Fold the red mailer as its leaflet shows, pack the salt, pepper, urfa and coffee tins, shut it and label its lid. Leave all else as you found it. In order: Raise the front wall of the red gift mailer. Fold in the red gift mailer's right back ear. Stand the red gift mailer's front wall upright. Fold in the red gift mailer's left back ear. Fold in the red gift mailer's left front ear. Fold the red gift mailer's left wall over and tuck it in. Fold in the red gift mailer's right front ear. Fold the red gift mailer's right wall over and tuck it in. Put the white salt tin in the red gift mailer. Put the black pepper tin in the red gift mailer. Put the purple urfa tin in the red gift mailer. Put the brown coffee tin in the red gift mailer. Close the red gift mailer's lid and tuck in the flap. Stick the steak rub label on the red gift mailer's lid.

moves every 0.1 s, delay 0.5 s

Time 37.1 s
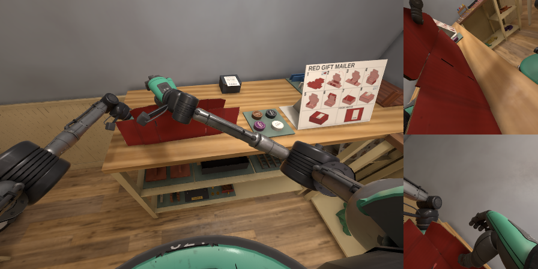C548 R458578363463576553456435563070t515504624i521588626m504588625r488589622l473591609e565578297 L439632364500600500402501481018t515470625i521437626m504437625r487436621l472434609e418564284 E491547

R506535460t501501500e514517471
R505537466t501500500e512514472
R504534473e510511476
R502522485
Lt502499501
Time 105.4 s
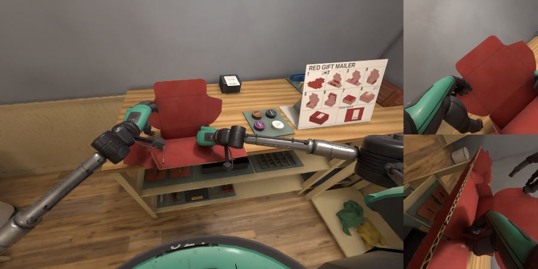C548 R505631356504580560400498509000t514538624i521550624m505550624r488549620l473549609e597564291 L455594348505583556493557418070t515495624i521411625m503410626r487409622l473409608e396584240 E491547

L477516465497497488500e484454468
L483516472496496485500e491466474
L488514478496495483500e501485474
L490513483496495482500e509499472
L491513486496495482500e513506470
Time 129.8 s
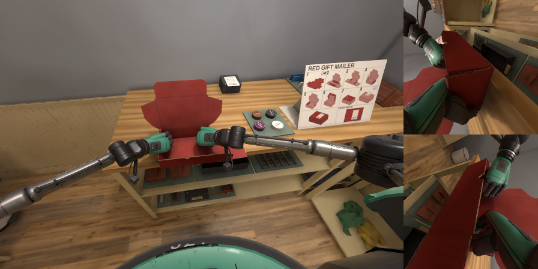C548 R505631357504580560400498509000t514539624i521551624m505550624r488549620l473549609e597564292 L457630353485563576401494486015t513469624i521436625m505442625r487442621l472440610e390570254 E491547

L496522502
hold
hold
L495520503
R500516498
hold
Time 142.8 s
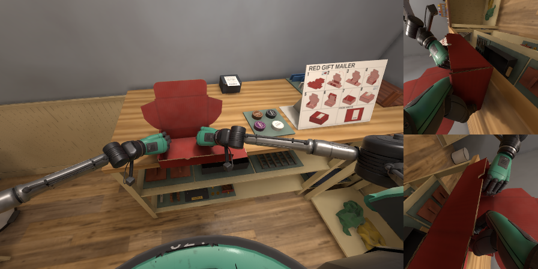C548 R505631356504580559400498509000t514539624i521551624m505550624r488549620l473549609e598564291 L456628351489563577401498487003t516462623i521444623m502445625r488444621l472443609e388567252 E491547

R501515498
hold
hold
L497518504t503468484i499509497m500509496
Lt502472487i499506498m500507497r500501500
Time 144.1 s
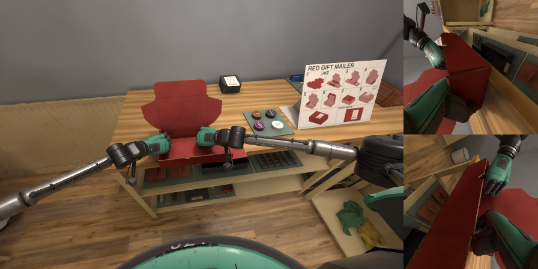C548 R505631357504580560400498509000t514539624i521551624m505550624r487549620l473549609e597564292 L456628352484560578401492486004t516464623i521444622m504445625r487446621l472443609e389570252 E491547

Lt501483494i499500500m500503499
L497514504505501499500t501485495i500499500r500500501
L497509503503501497500t500486496
L498504503500501496500t501487496i500499501m501503499
L498501503496501497500t501488496i500499501
R501515498 L499500503495501498500
L499500503496501499500t501489497i500499500
Lt500490497
R501514498
L499502502500500500500
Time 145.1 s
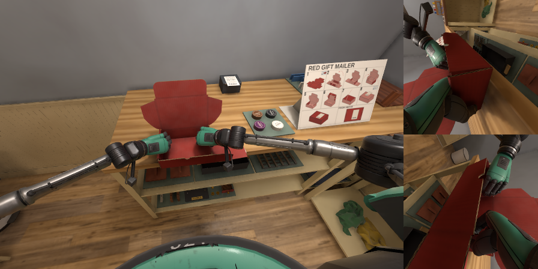C548 R505631356504580560400498509000t514539624i521551624m505550624r488549620l473549609e598564291 L456628351485563576401494486006t515464624i521442623m504445625r487445622l472443609e388568252 E491547

hold
hold
L499503502504500501500t500491497
L499505502509500503500
L499507503511500503500
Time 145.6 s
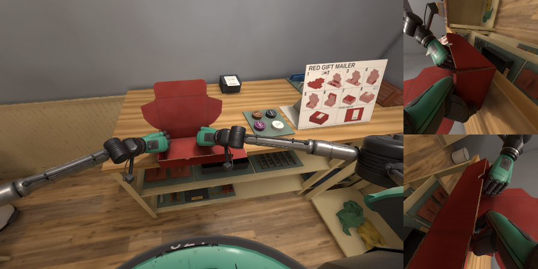C548 R505631356504580559400498509000t514539624i521551624m505550624r488549620l473549609e598564291 L456628351487568573401495487006t516464624i521441624m504444625r487445622l472443609e388564255 E491547

L499510503510500502500
L498514503
L498517504504501501500t498490497m500503499
R501515498 L497519504
L497520504
L496520504
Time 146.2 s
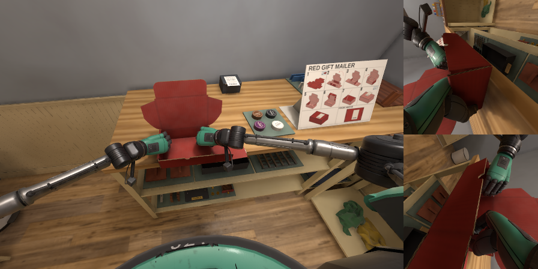C548 R505631356504580560400498509000t514539624i521551624m505550624r488549620l473549609e598564291 L456628352486559579401494487006t518464624i521441624m504444625r487445622l472443609e388569252 E491547

L496520504
hold
hold
L496514504505501500500
R500515499 L497509503503501499500
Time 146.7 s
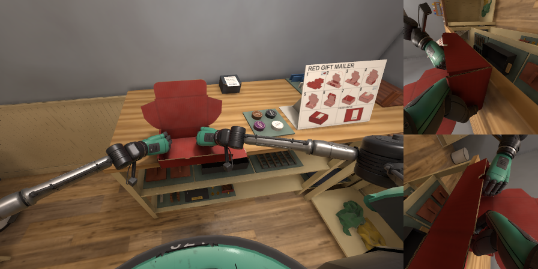C548 R505631357504580560400498509000t514539624i521551624m505550624r487549620l473549609e597564292 L456628352485560579401494486008t516466624i521441624m504445625r487445622l472443609e389569252 E491547

R500511500 L498504503500501498500
R500507501 L498501502497501498500
R500504502 L498501503497501499500
R500501502 L499501502498501499500
Lt501491497
R499501501
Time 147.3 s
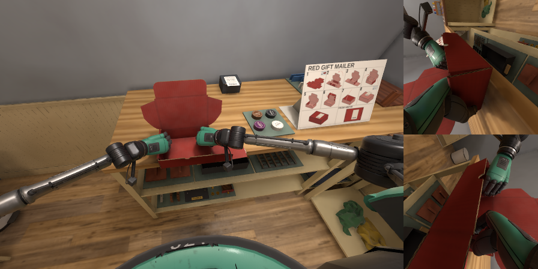C548 R505631356504580560400498509000t514539624i521551624m505550624r488549620l473549609e597564291 L456628351485562577401494486007t515465624i521441624m504445625r487445622l472443609e388568253 E491547

Lm500504498
Lr500502499
hold
hold
R499499500
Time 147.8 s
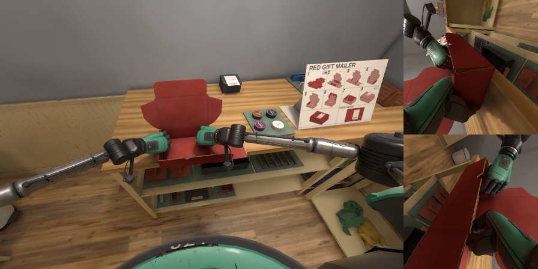C548 R505630356505581558400499509000t515539624i522552624m505550624r487549620l473549609e598563291 L456628351487567573401495487006t515464624i521441624m504444626r487445622l472443609e387564254 E491547

R499497500
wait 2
Rt505538478i497480490m499490495r501497499 L500502501503500501500
L500503501507500503500
L500506501510500503500
Ri497479489 L499509502510500502500
L498512502
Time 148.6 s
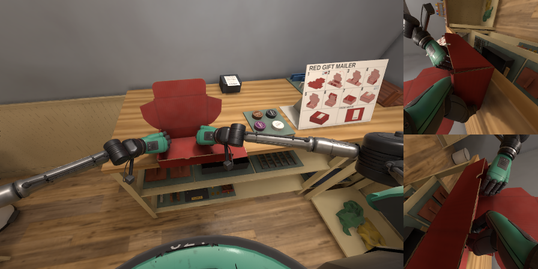C548 R505630356505581558400499509000t515539624i522552624m505550624r487549620l473549609e598562291 L456628351487566574401495487006t515464624i521441624m504444625r487445622l472443609e387564254 E491547

L497516503t500490497m500503499r501501500
L497517503504501501500
Rt504538478i498478488m503490494 L497517502
L497517502
hold
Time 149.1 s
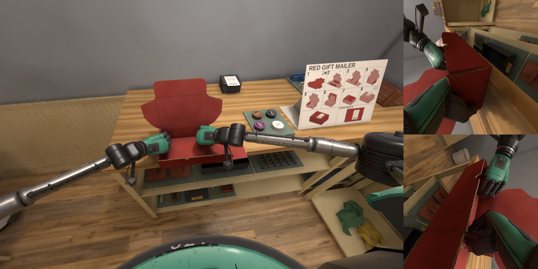C548 R505629356505581558400499509000t515540624i522552625m502550624r488548620l473549609e597562292 L456628352486559580401494487007t516464624i521441624m504444625r487445621l472443609e389569251 E491547

hold
R500500503t502529486i500483492m503491495r500498499 L497512502505501501500t502486495i500502499m500504498
R500499503t501510497i500494498m501497499r500499500 L498510502t504473488i500508497m500507496r500502499
Rt500499500i501500500m499500500r500501500l500501500 L498509502505501500500t506462479i500515494m501511494r500504498
R500500503t500499500i502501500m499501500r500501500l500502500
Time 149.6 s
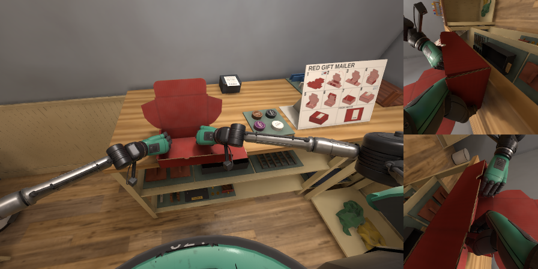C548 R505630356505581558400499509000t515540623i520552625m502550624r488548620l473549609e597562292 L456629352485560579401494486007t515464624i521441624m504444625r488445622l472443609e389569252 E491547

Rt500499500i501502500m500502500r500502500l500503500 Lt506462478i499514494m501512494r500505498
R500499501t500501499i500500499m500500499r500501500l500501500
R499490494t500498499i500503499m499503499r500503500l500503500 Lt506462479
R498480486t499491500i500510500m498512501r500514502l499511500 Lr501506498
R497473481t499484500i501516501m500514501r500515501l499517500
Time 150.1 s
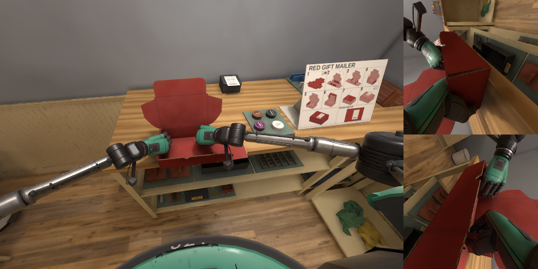C548 R505629356505581558400499509000t515538624i519553625m502550625r488549621l473549609e598562292 L456629352485561578401493486004t515463623i521444623m504444625r488445622l472443609e389569252 E491547

R498472481t500496501i501504501m502505501r500505500l500508500
R501474482499503502500t500496500i501503500m503505500r500505500l500508500
R504476484499507505500t501494500i500506500m502509500r500509500l501510500
R507482488498511508500t500487500i500514500m501515500r501511500l500515500
R511489493498513511500t500485500i500516500m501516500r500514500l500516500
